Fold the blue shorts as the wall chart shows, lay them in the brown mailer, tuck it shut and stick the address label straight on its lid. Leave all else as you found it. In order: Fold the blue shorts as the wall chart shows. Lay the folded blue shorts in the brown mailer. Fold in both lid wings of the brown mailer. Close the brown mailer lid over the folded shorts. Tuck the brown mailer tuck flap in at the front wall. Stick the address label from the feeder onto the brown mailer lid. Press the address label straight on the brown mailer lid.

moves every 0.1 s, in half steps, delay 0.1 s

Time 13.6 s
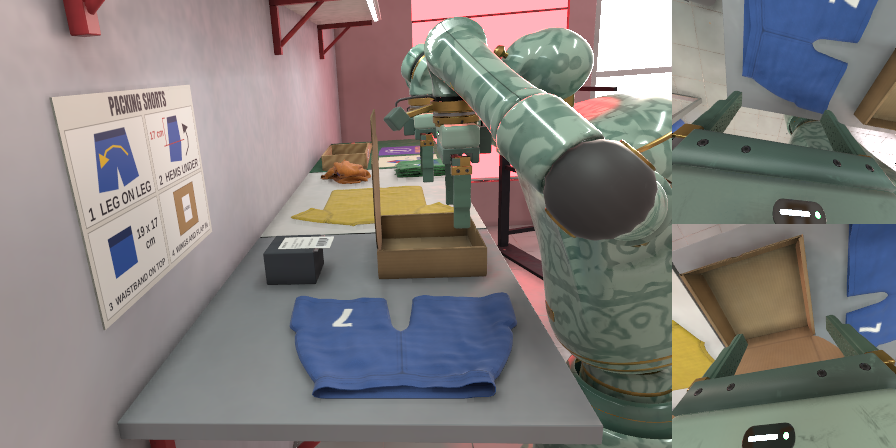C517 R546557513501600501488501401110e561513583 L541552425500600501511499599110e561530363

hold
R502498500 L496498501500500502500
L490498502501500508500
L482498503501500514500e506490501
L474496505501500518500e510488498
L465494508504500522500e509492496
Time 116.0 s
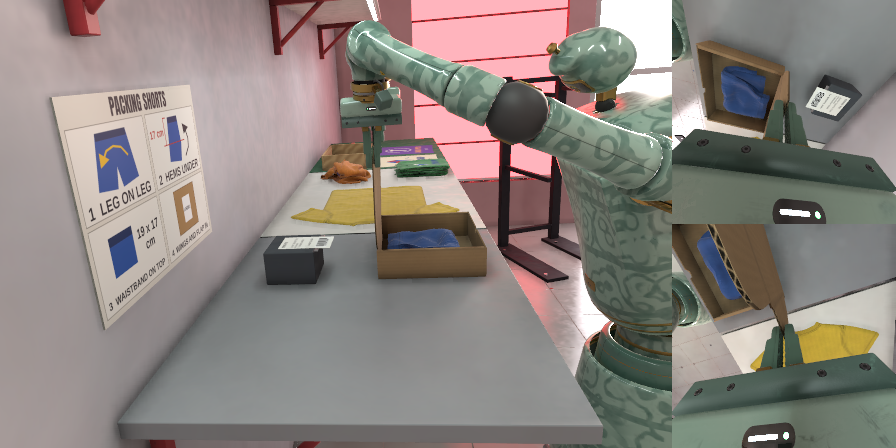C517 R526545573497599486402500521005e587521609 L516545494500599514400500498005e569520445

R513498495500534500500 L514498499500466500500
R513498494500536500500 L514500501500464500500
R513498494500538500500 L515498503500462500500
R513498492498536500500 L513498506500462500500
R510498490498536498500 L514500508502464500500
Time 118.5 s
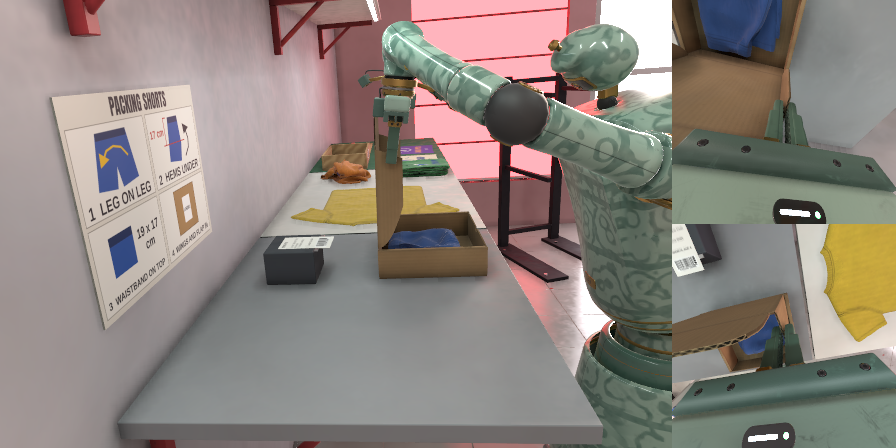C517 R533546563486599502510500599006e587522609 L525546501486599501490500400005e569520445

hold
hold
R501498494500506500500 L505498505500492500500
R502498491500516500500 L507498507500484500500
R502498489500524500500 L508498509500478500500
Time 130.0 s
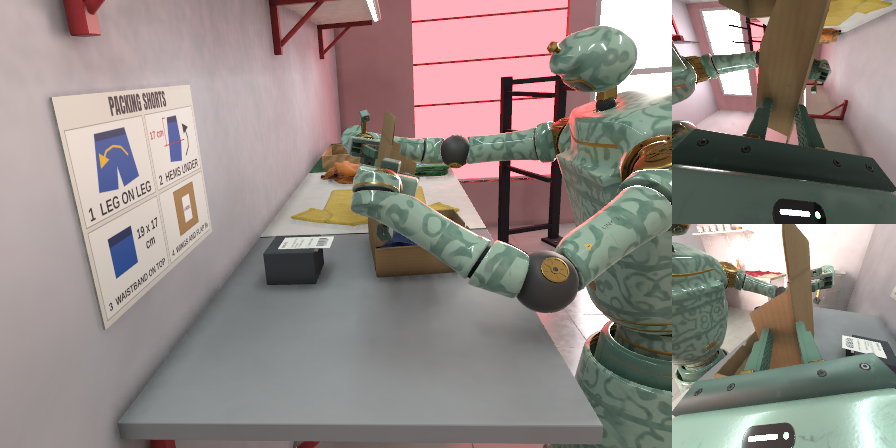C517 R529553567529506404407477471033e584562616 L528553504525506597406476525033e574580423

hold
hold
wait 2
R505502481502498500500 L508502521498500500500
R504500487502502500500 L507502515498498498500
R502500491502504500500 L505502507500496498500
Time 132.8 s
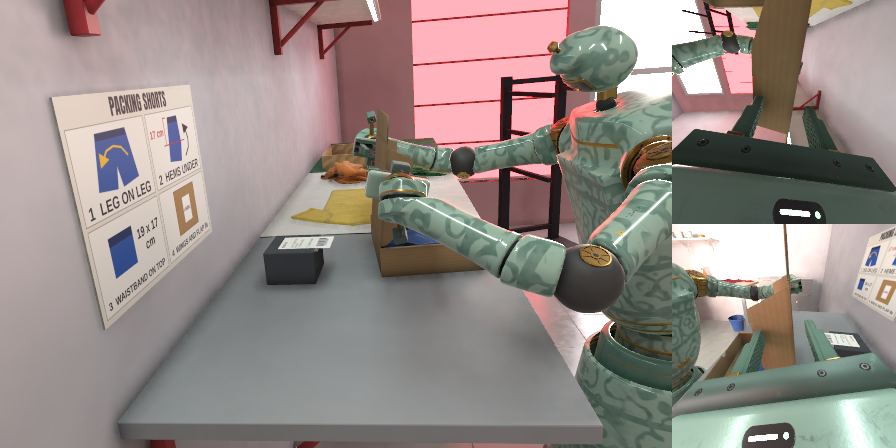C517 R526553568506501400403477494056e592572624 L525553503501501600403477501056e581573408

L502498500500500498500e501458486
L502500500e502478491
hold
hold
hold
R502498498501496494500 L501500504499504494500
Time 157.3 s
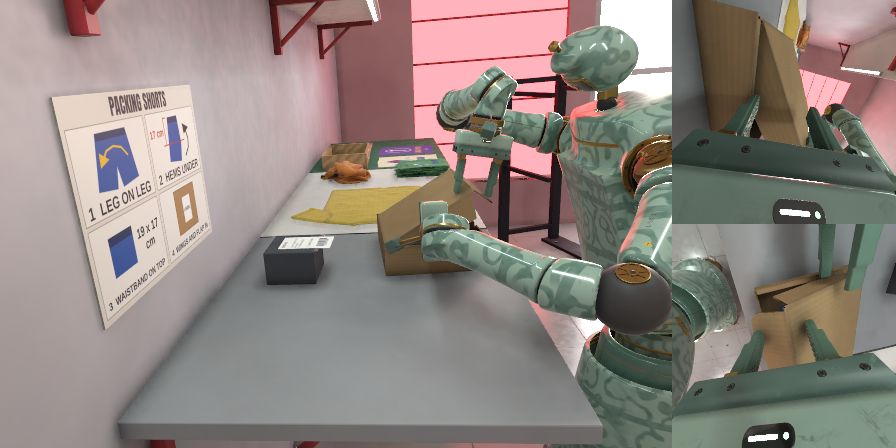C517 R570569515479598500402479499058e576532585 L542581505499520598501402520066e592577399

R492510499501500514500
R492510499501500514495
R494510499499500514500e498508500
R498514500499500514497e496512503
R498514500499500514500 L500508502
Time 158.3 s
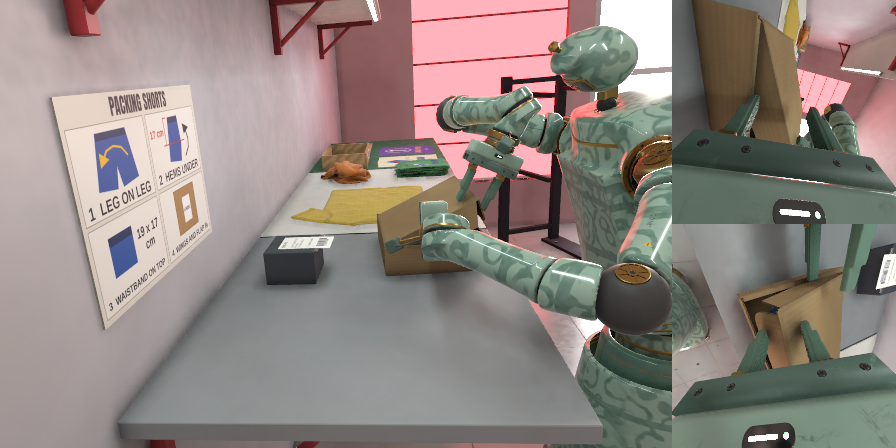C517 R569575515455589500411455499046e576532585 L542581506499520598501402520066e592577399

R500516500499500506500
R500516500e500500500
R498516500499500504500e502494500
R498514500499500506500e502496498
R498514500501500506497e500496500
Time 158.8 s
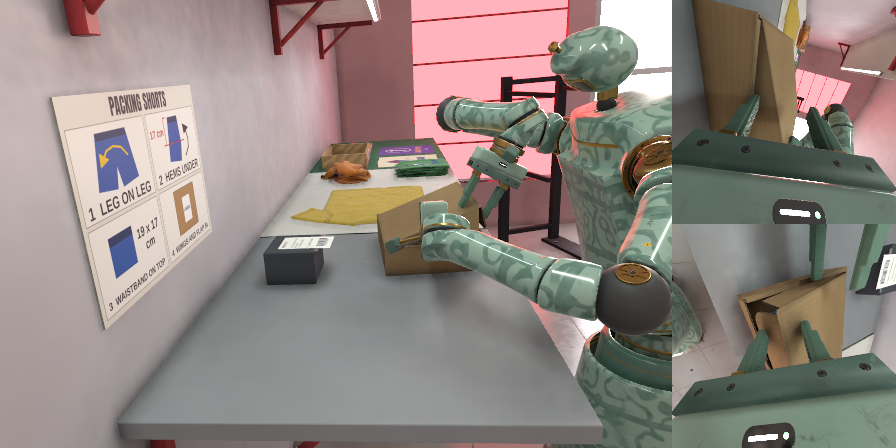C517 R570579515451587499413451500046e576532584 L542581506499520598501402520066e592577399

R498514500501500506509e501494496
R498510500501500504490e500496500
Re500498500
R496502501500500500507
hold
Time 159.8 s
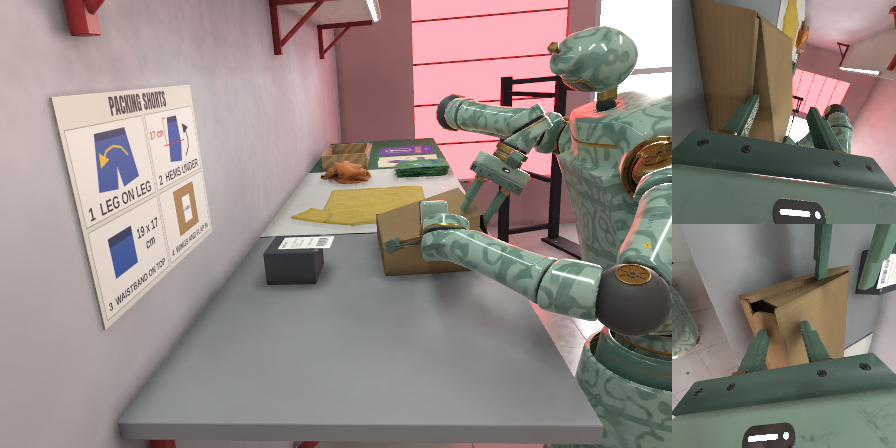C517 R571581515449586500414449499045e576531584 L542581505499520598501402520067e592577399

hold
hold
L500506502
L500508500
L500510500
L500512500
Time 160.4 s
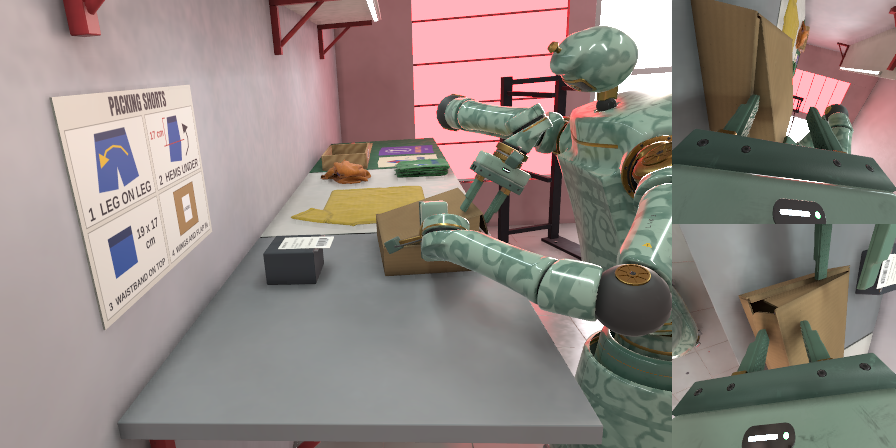C517 R571581515449586500414449499045e576531584 L542581505499520598501402520067e592577399

hold
hold
R492500499
R490500500
R490500500
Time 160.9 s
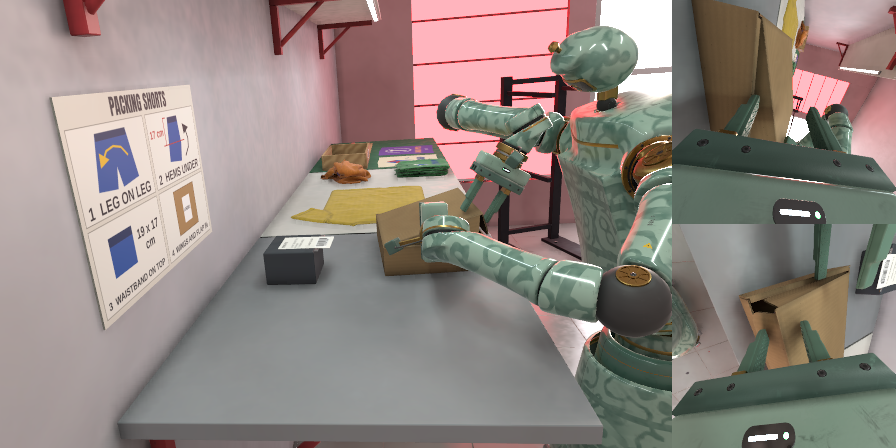C517 R571581515449586500414449499045e576531584 L542582505499519598501402519066e592578399

R490498500
R488498500
R488498500
hold
hold
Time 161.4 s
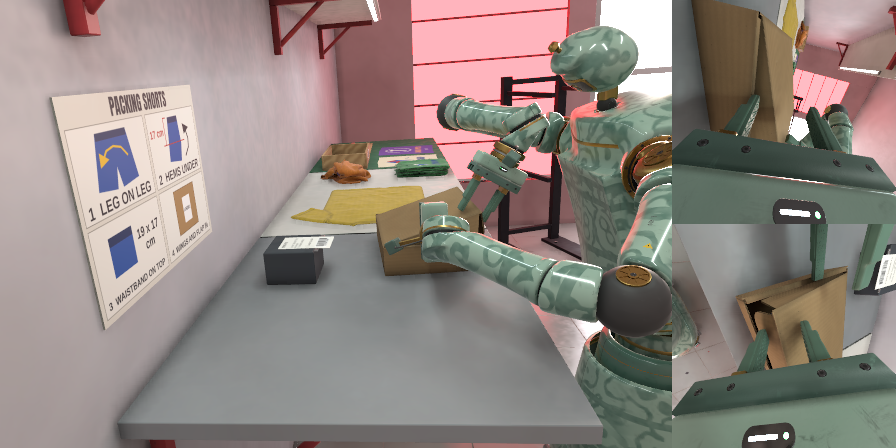C517 R570581515449586500414449499045e576531584 L542582505499519598501402519066e592578399

hold
R494506499
R494510499
R494512499
R496512499
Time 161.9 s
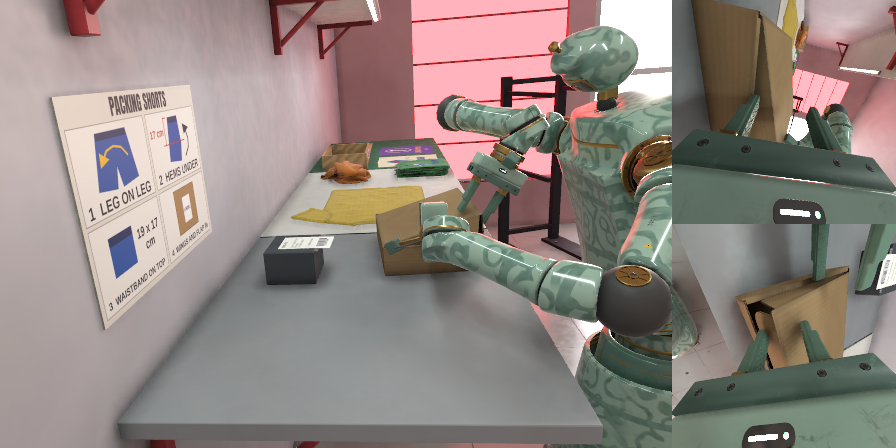C517 R569582515449586500414449499045e576532584 L542582505499519598501402519066e592578399

R496514499
R498516500e500500500
R500518500e500498500
R500516500500500500504e500498500
R500510500499500492500e500504502
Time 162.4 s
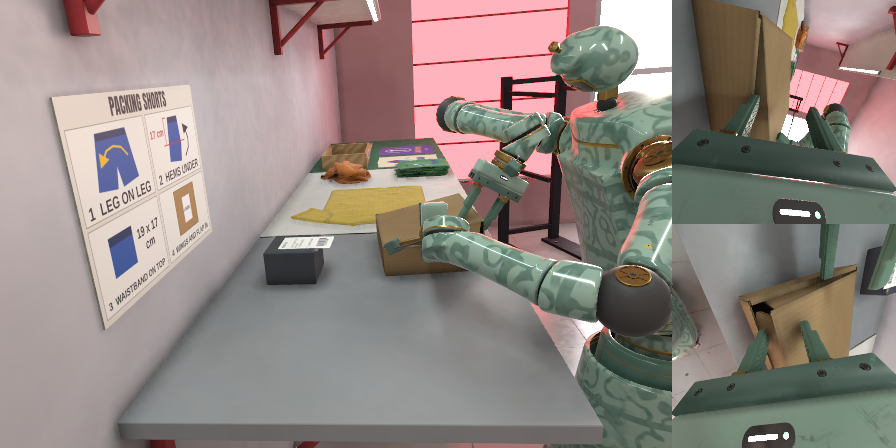C517 R570586515449586500414449499045e576532584 L542582505499519598501402519066e592578399

R502506500499500482505
R506504501500500478500
R508502501500500478505
R508502501500500478500
R508502501500500478500
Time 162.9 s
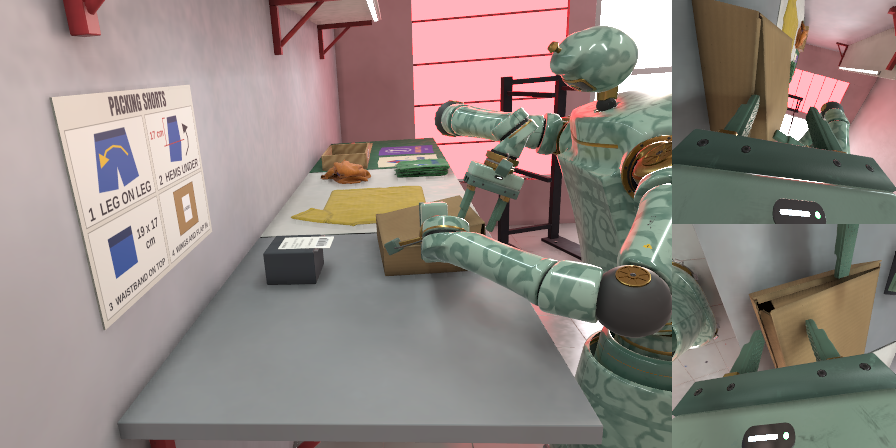C517 R571587515464593500407464500059e575535586 L542582505499519598501402519066e592578399

R506506501501500482500
R504510499500500488500
R502510500500500490500
R502510500500500490500
R502510500500500490500
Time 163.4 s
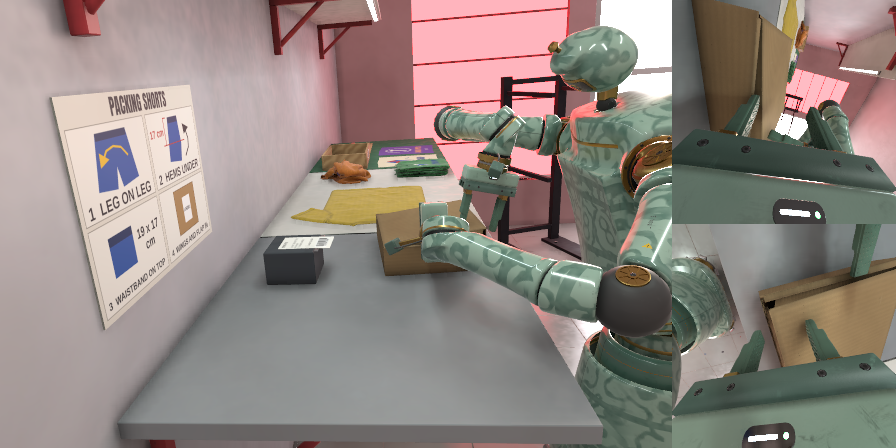C517 R573588515477597500403477499059e575538587 L542582505499519598501402519066e592578399

R502510500500500490500
R500512500500500490500
R500512500500500490500
R500510500501500492500
R500510500499500492500
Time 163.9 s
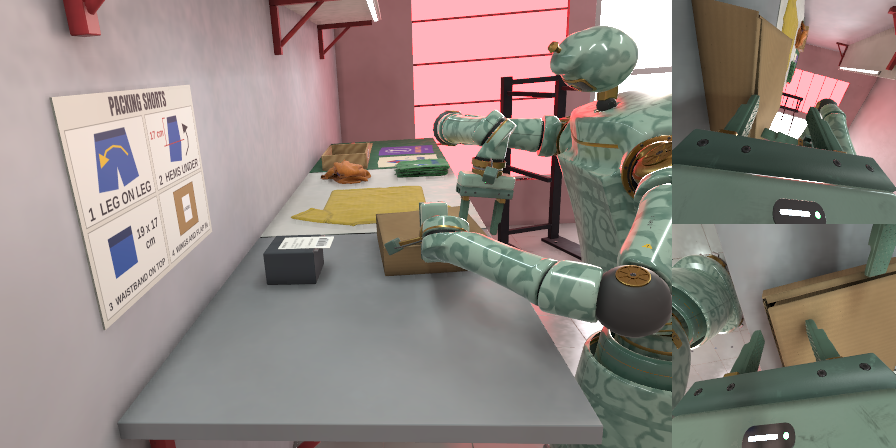C517 R573591515486599500401486499058e574541587 L542582505499519598501402519066e592578399

R500506500499500494500
R500502500
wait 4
R500502500
hold
R498502500
hold
hold
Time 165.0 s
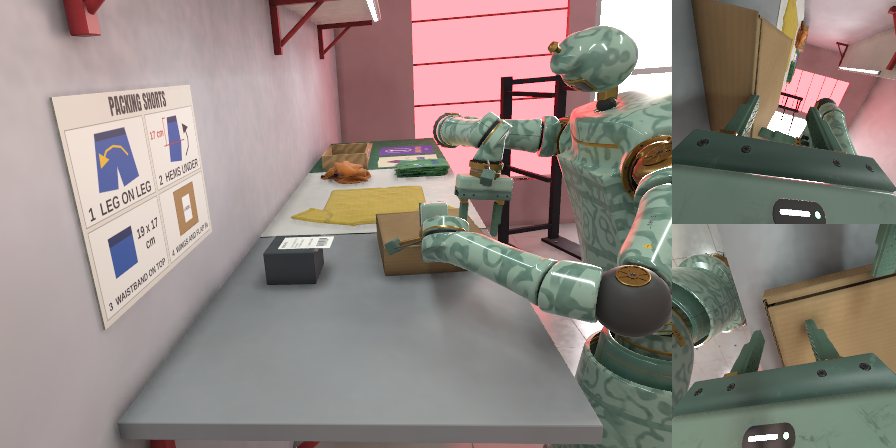C517 R573592515489599500401489499058e574543587 L542582505499519598501402519066e592578399

R500504500
R500506500
R498506500
R498506500
hold
hold
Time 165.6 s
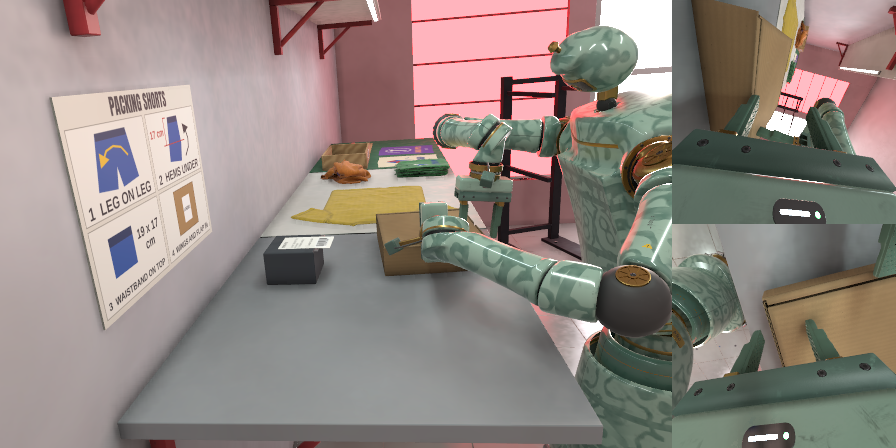C517 R573593515489599500401489499058e574543587 L542582505499519598501402519066e592578399

hold
R500504500
hold
R500506500
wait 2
R500494500 L500506500
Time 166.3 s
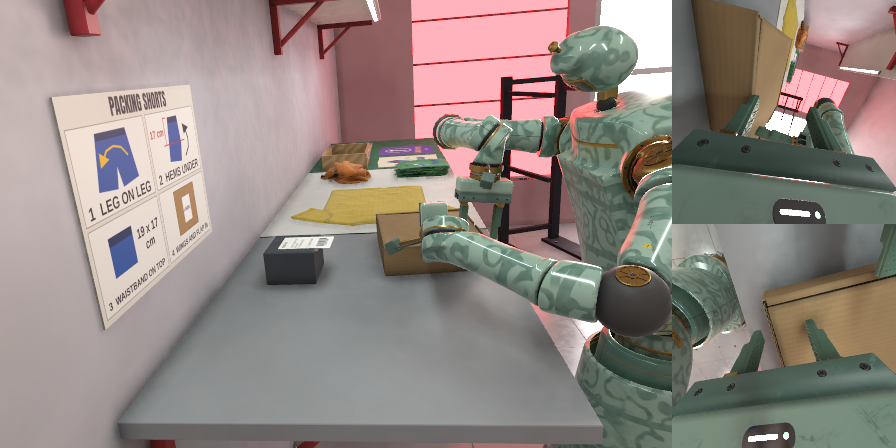C517 R573594515489599500401489500059e574544587 L542582505499519598501402519066e592578399

R500482500 L500500500
R498468502 L500492500
R495458507500500500491 L502484500498500500497
R486450523 L500474498498500500497
R477446541500500500493e513472536 L499470496500500500492
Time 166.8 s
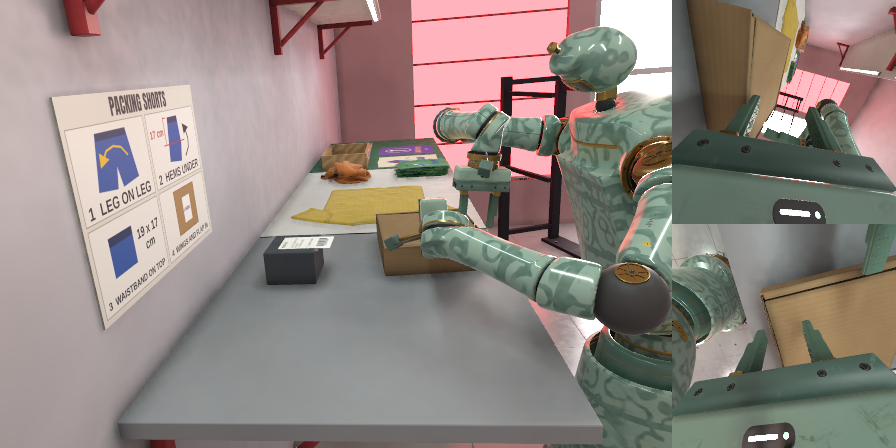C517 R572586516489599500401489499049e575539588 L542579505499520598501402520064e592577399

R468454549 L497470492500500500500
R467466551500500498495 L494472487500500500486
R466474549 L490474479
R464480549502500498495 L490476477500500500489
R464482549502500498500 L490478479
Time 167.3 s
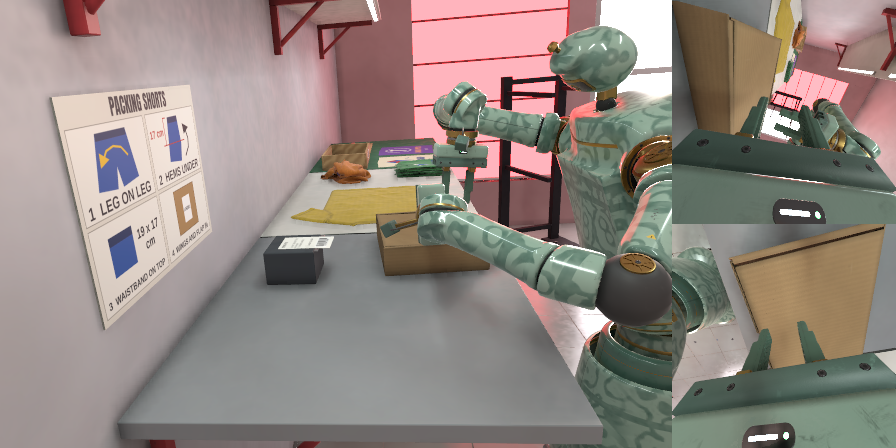C517 R563576529490600499400490499033e579533599 L540571502499520598501402520033e591573398

R464484549502500498495 L492482481500500500494
R463484552501500496500 L493488485
R461484552499502496496 L494492489
R457488553500502498500 L499496494
R457488553502500498496 L502498498
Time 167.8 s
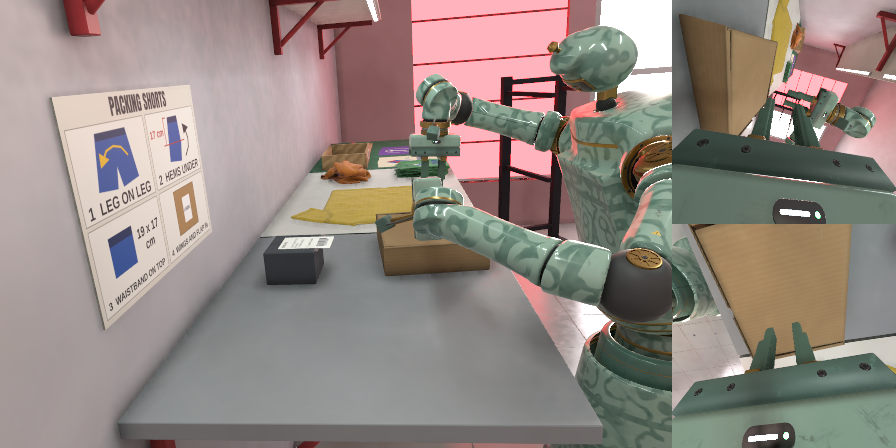C517 R552572543494600499400494500024e583530609 L538568497499520598500402520026e592571397

R457488553502500498500
R455488555502502498497
R452492558
R450492558500500498497
R448494558500500498500
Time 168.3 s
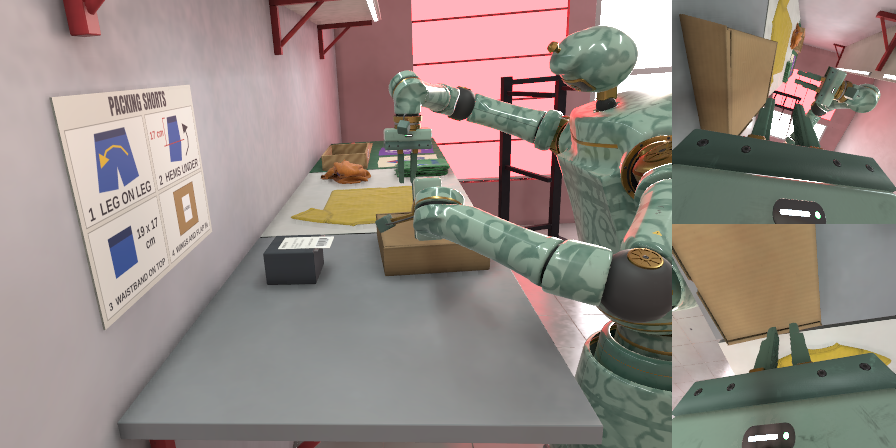C517 R540569559497600500400497501014e586528613 L538568497499520598500402520026e592571397

R449494556502500498500
R455496551502500498500
R461498542
R471498532
R480498522
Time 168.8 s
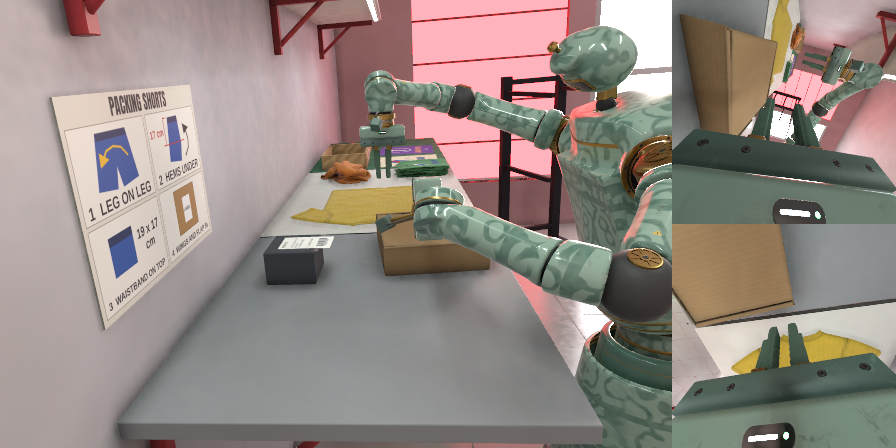C517 R527568572500600500400500501014e586526612 L538568497499520598500402520026e592571397

R490498512500500500500
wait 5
R502498500
hold
hold
hold
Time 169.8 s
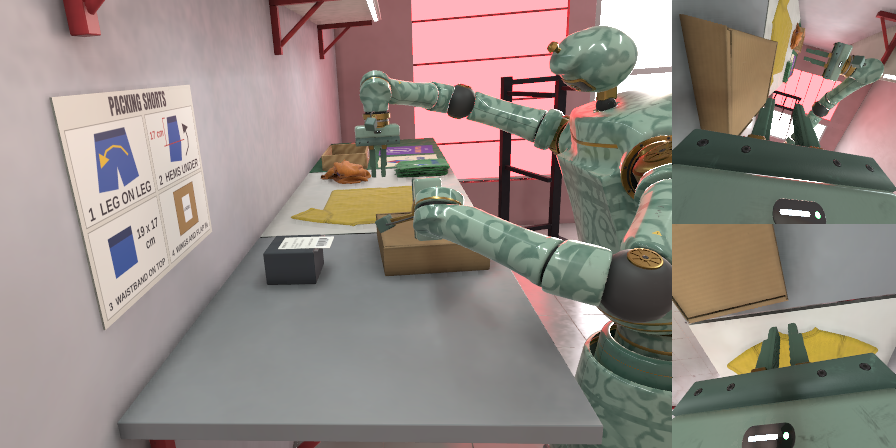C517 R525568574500600500400500501014e586526611 L538568497499520598500402520026e592571397

L500498500
L498496502501498496500
L495492507506494489500
L490486514511490480500e494500503
L485480517513488471500e493498505
R502498500 L479476520517484462500e491502508
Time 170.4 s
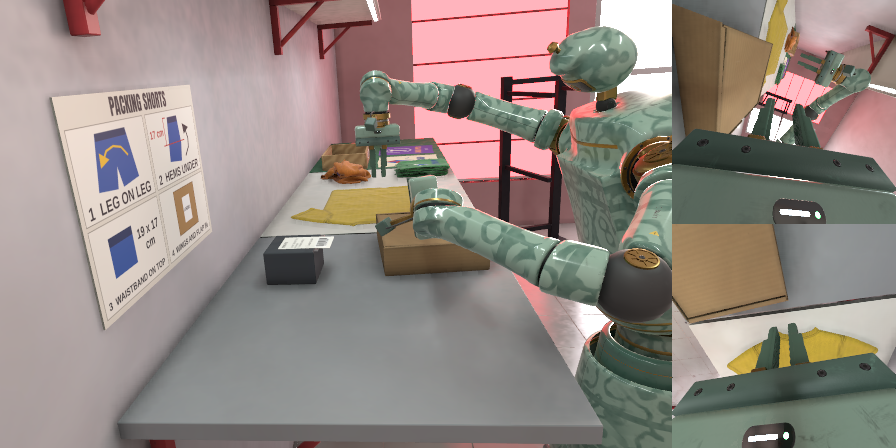C517 R525568574500600500400500501014e586526611 L536566499496515599488402514026e591571397

L473472521522480453500e492504510
L469472522526480444500e490506510
L463470521531478437500e490506512
L457472520534476431500e488508514
L452476517539476424500e488508514
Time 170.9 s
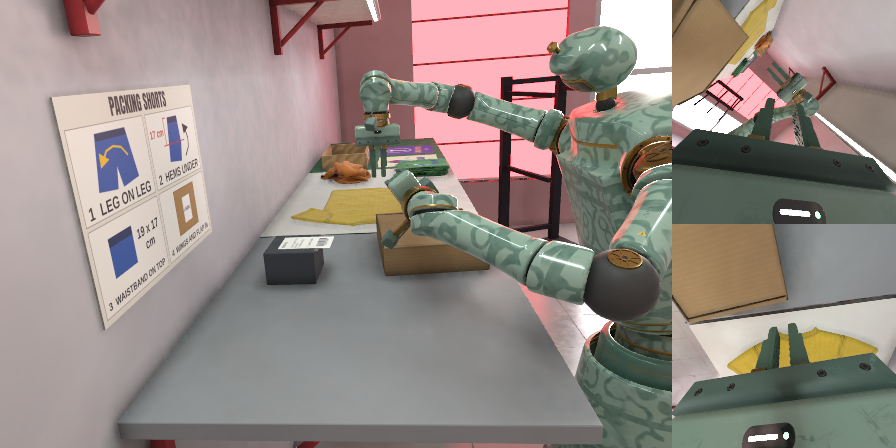C517 R525568574500600500400500501014e586526611 L527558505480497598441420485026e588572400

L450482513544478417500e487510517
L445490510547478412500e487510517
L444500506548478410500e485508517
L445508502550476409500
L447520500553476411500
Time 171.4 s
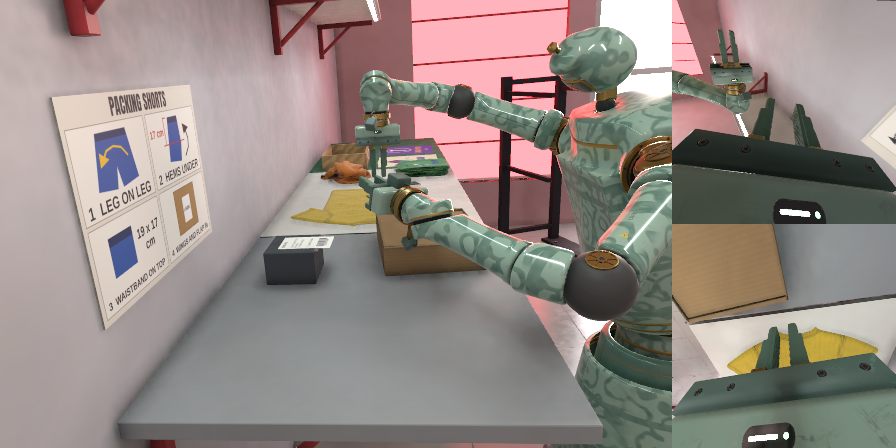C517 R525568574500600500400500501014e586526611 L512556508451484586413499451026e584574405

L451530497553476413500e488508521
L454540494551476415500e487502519
L462544491551474422500e487502519
L470552491549474426500e487504517
L476554490547474432500e489504516
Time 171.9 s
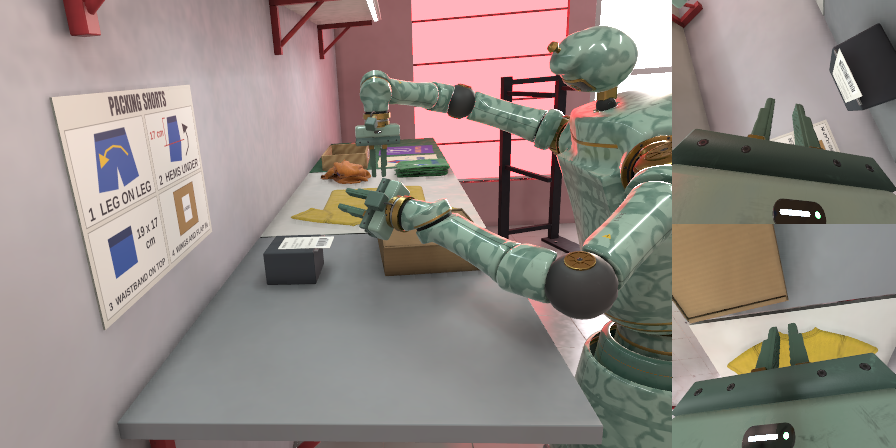C517 R525568574500600500400500501014e586526611 L500566507425496566458579457026e581576410

L484552491540474440500e491504516
R502498500 L490548490535474449500e490502514
L497544492531476458500e492502512
L499540494526480465500e494502511
L501530494519484472500e496502509
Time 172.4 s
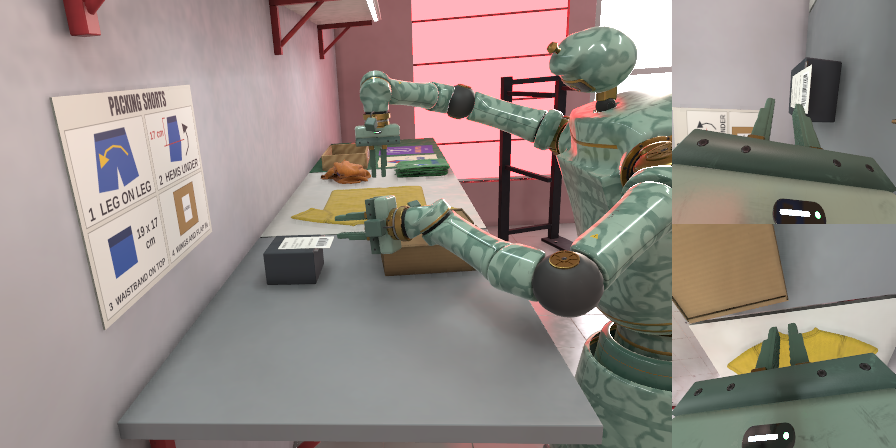C517 R525568574500600500400500501014e586526611 L496580504414515548510599486026e578577414

L501522496514488479500e495502507
L502514498508492486500e497500505
L502506498503496493500e498498502
hold
hold
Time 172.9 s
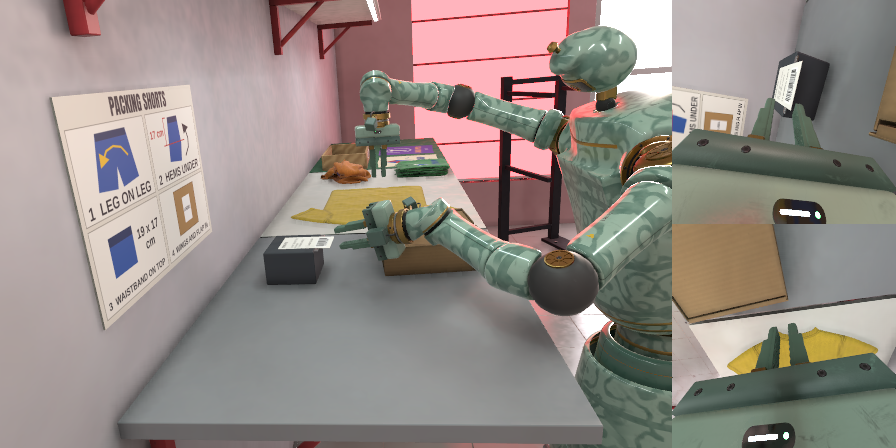C517 R525568574500600500400500501014e586526611 L496585503413523543524597497026e577577416

hold
L500502500
L498506502
L494512503
L492516503
L489516506
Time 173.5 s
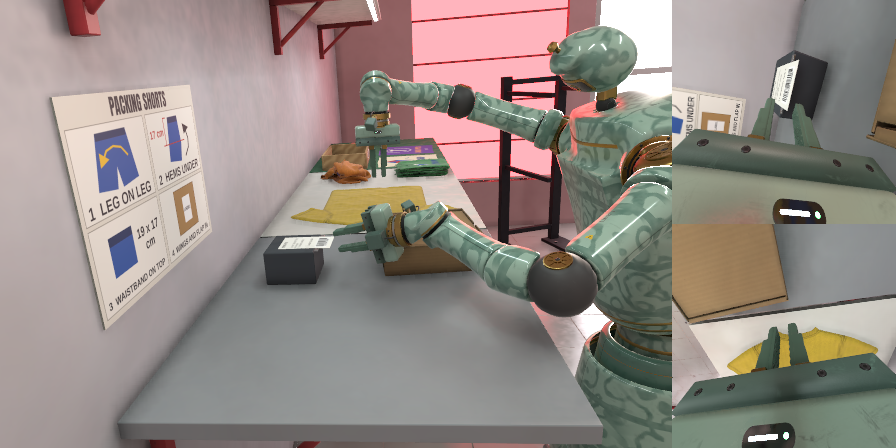C517 R525568574500600500400500501014e586526611 L495587504413523543525597497026e577578416

L483512509500500502496
L477508510
L477504510
L482500511
L483498509500500500496
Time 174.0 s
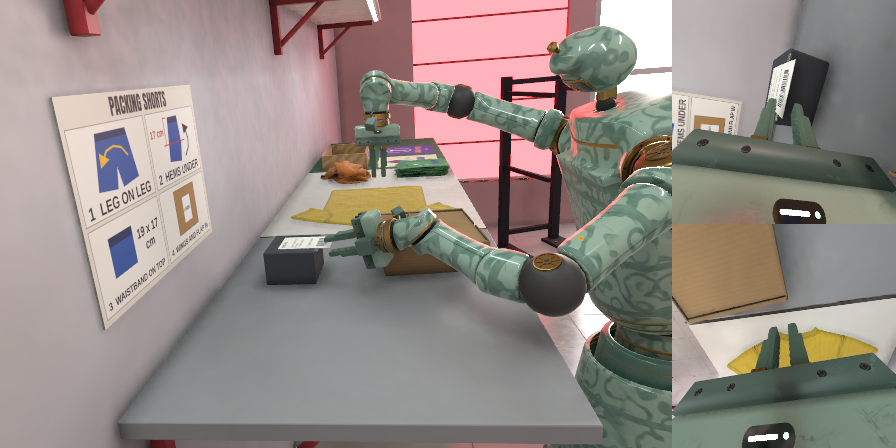C517 R525568574500600500400500501014e586526611 L489590506413523543524597497022e576580420

L487498506
L491498504
hold
hold
hold
L502498500500500500494
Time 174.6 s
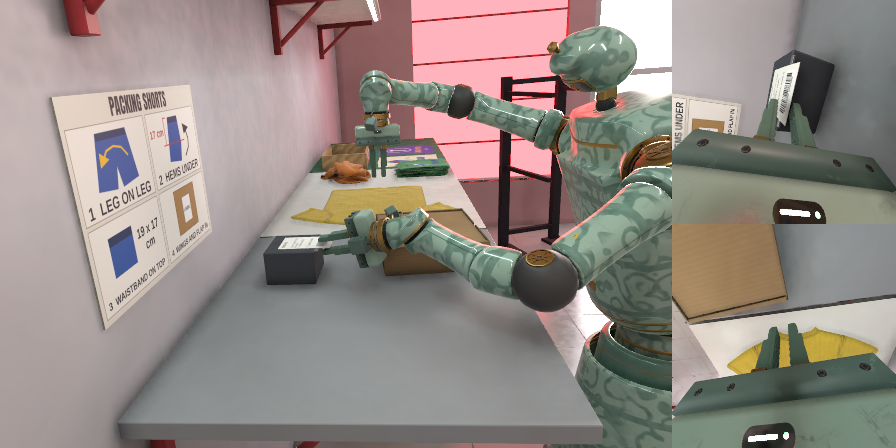C517 R525568574500600500400500501014e586526611 L487590508413523543524597497018e574580423

hold
hold
hold
L502498500500500500496
hold
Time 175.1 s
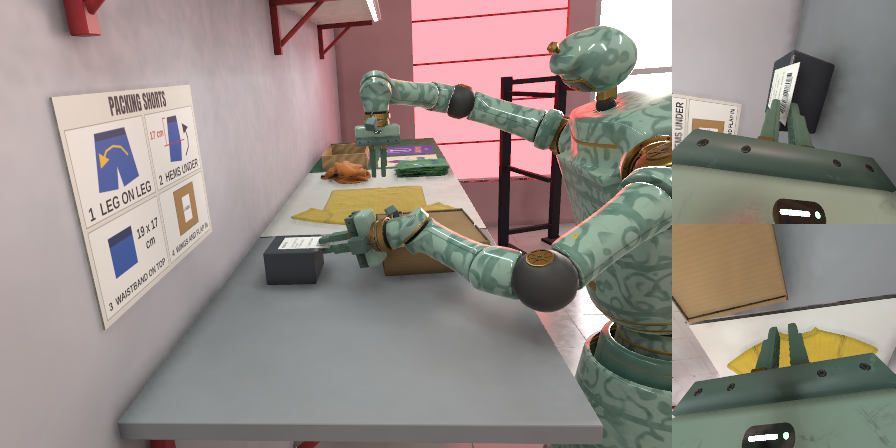C517 R525568574500600500400500501014e586526611 L487590508413523543524597497007e574579423

L500498500500500500497
hold
hold
hold
hold
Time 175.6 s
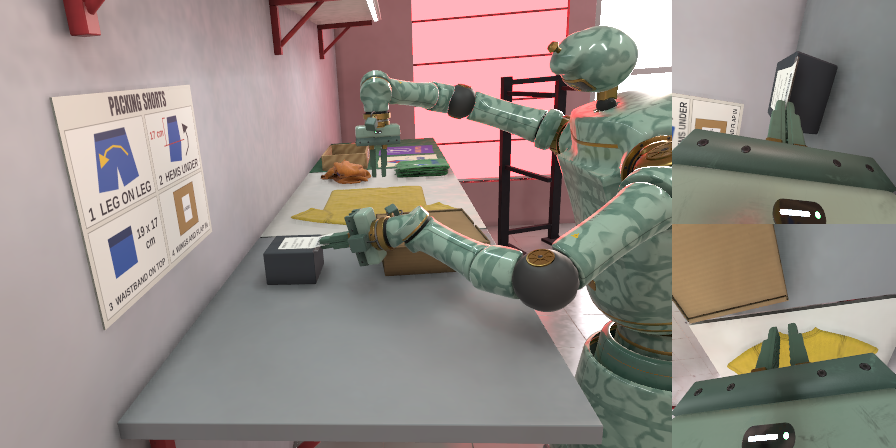C517 R525568574500600500400500501014e586526611 L487588508412522543523597497001e574579423

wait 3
L502502500
L502498500
L502492500
L502488500
L502486500
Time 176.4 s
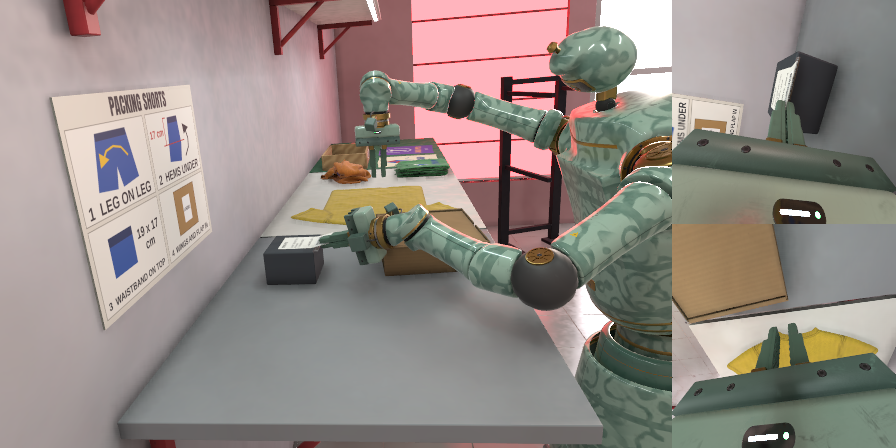C517 R525568574500600500400500501014e586526611 L487588508413523543524597497000e574579423

L502486500
L502486500
L502486500
L500488500
L500488500
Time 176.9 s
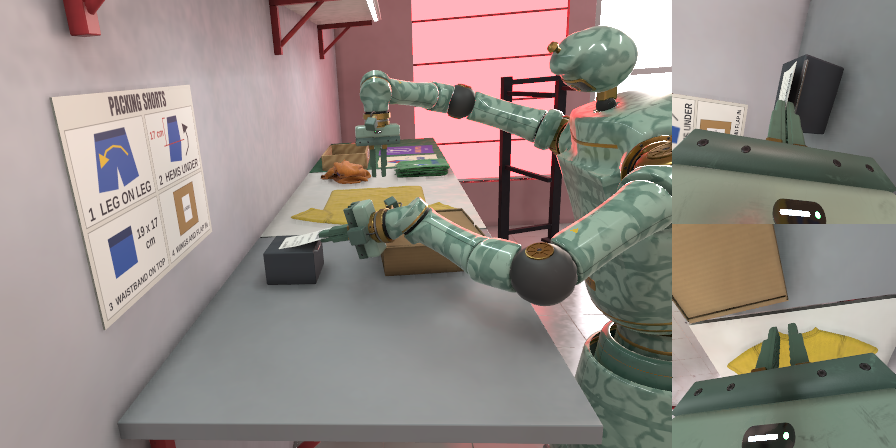C517 R525568574500600500400500501014e586526611 L487584508413523543524597497000e573577423

L500490500
hold
hold
hold
L502494500
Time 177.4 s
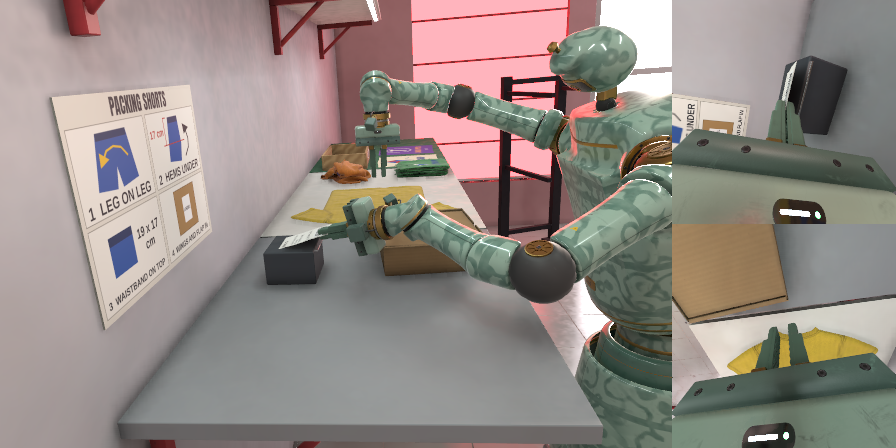C517 R525568574500600500400500501014e586526611 L486583508413523543524597497000e573576423

L504486499
L504478499
L504472499
L504466499
L504462499
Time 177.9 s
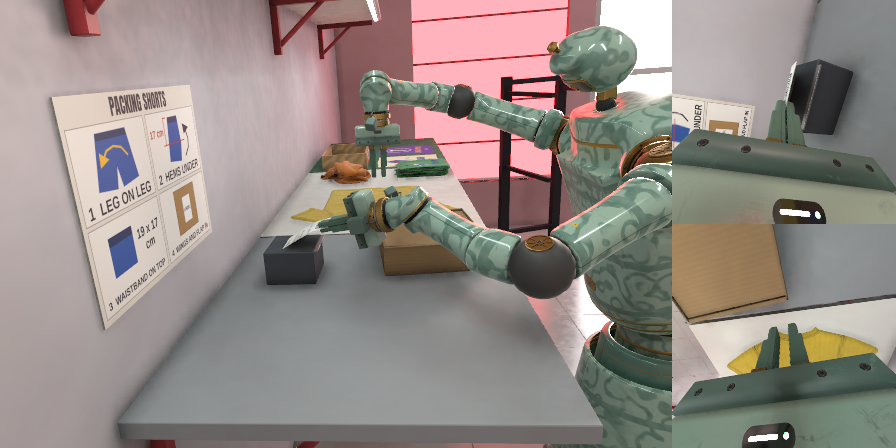C517 R525568574500600500400500501014e586526611 L487578508413523543524597497000e572574422

L504464499e493472497
L504468501
L504476501
L502482500
hold
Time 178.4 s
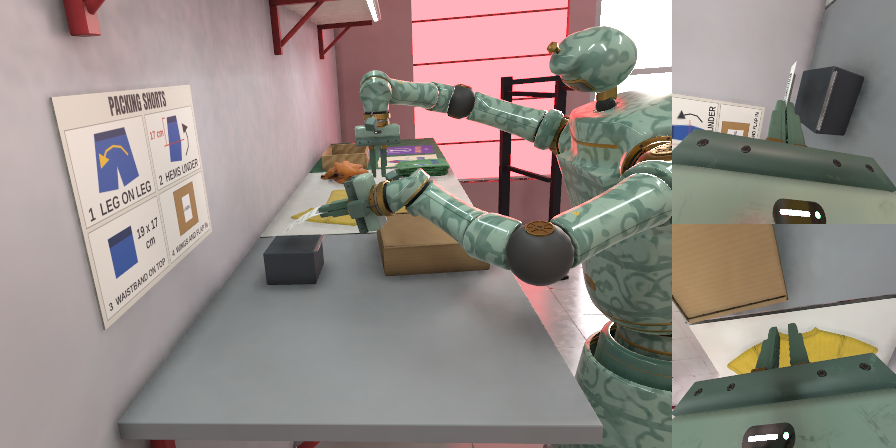C517 R525568574500600500400500501014e586526611 L488570508413523543524597497000e571568422

L502496500
hold
hold
B499500500
B491503500
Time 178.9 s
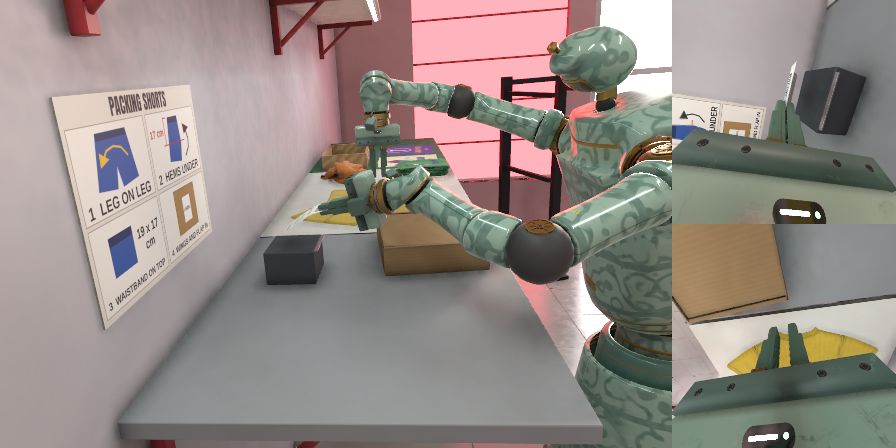C517 R525568574500600500400500501014e586526611 L488569508413523543524597497000e571567422

B477509500
B464514499
B458518496
B460522492
B470516497
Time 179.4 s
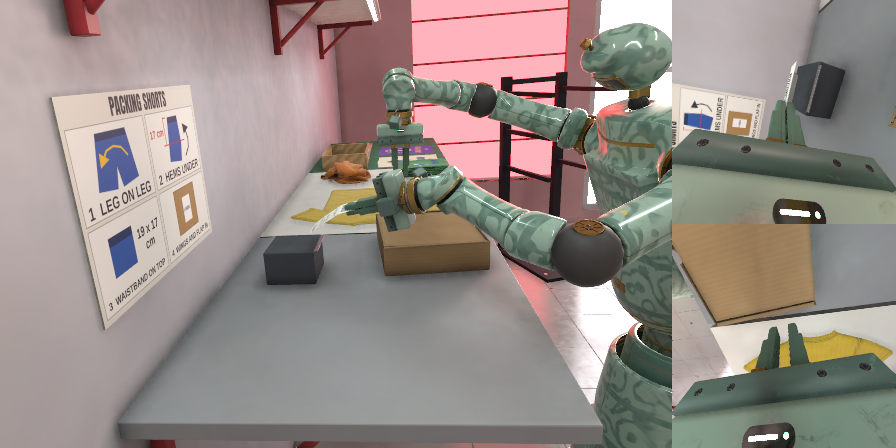C517 R541567568499600499400499501014e599526606 L504568502413523543524597497000e585567416

B485505502
hold
hold
hold
hold
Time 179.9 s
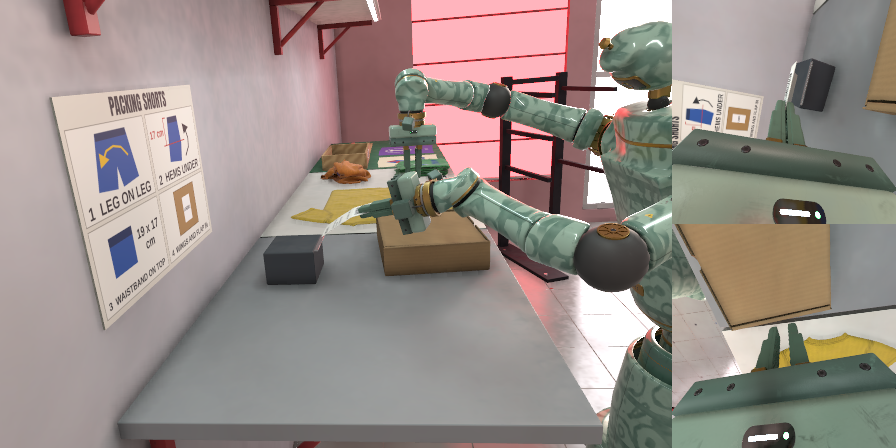C517 R546568565500600500400500501014e607526601 L508570498413523543524597497000e592567411

hold
hold
hold
hold
R502498500500504500500 L511498502
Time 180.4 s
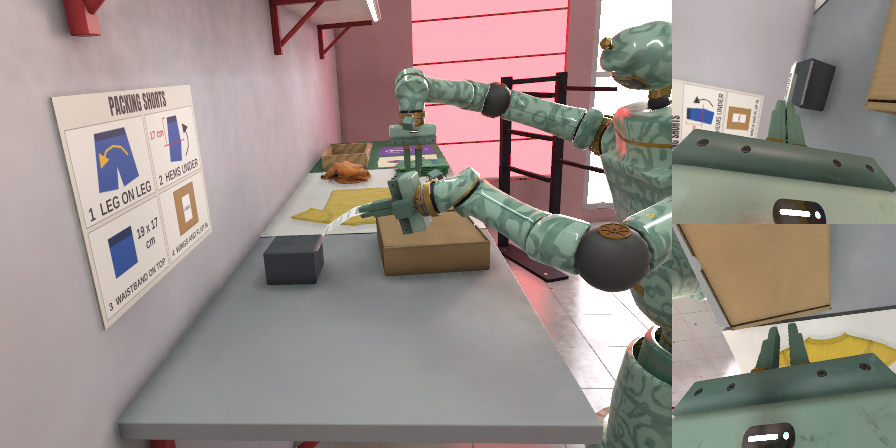C517 R546568564500600500400500501014e607526602 L509569498413523543524597497000e592567412

R502498500500510500500 L519498503
R502498500500516500500 L527498505500498498500
R500498500500520500500 L534498508
R500500500500524500500 L543500512500498498500
R500500498500530500503 L548500516500498498500
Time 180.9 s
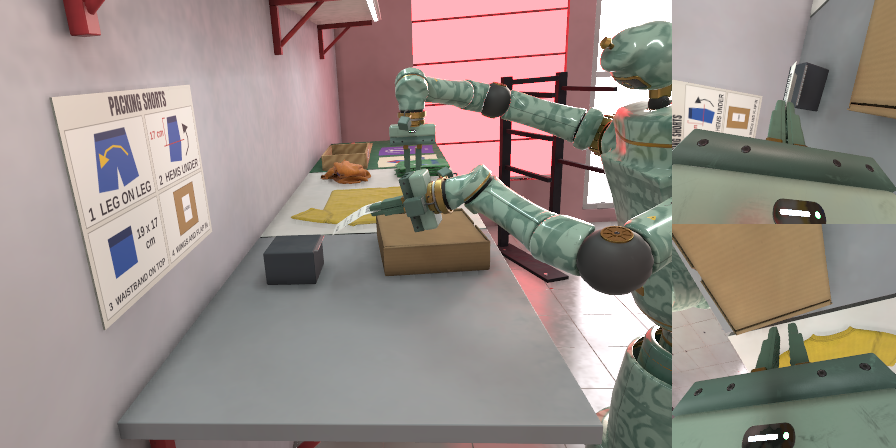C517 R546568565500600500401500514014e607526601 L515569500413524542525597497000e592568411

R500498498500532500500 L550500519500498498500
R500498500500532500500 L549500522500498498500
R500500500500530500500 L547500522499496496500
R500500498500530500503 L547498522
R500498498500532500500 L545500524500498498500
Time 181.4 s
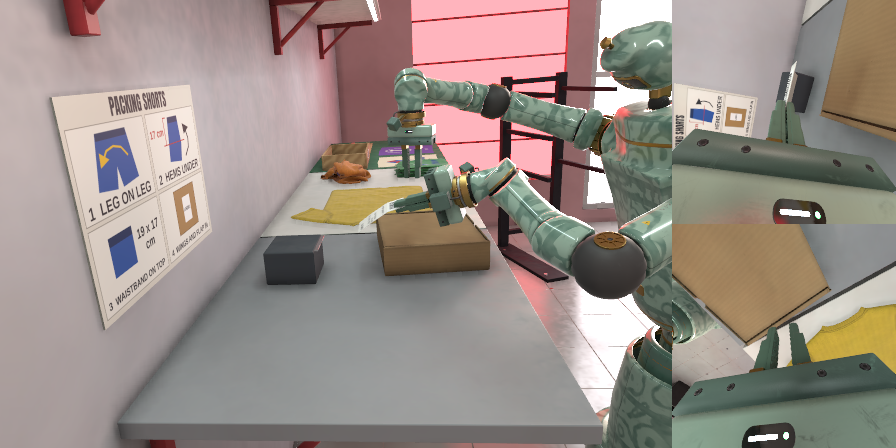C517 R545568564500600500409500542020e606527601 L528570505412526540528596498000e592571414

R500498498500532500500 L542500527502498498500
R498498498500532500500 L540500527502496498500e489504530
R498498498498532500503 L538502530499496496500
R499498496498530500500 L539504534
R499500494500530500500 L539506534500498498500
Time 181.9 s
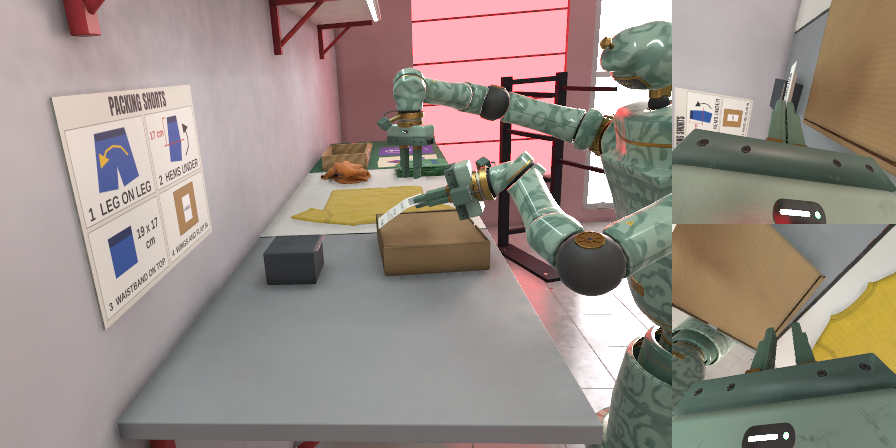C517 R545568564500600499427500568023e606528600 L539570513412529538530595499000e589573421

R498500488500532500500 L537506536500498498500
R497502484500532500504 L536506538500498498500
R496502478500530500500 L534508541500498498500
R495502470500530500500 L532510541500498498500
R493504465500532500500 L527508536500498498500
